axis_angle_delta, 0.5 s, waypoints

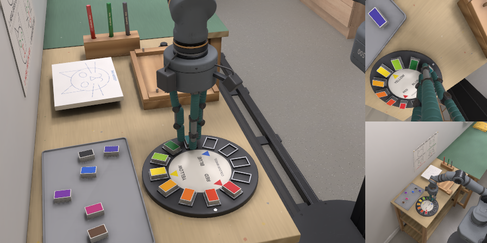R 521 -18 771, -1 1 -100, -1 -100 -1, 25. Camera 690 660 1321, -18 -79 -59, -98 22 0

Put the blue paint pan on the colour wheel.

position: 0.1 0.0 1.0; rotation: -0.18 -0.89 0.43 0.6; gripper: 3.0
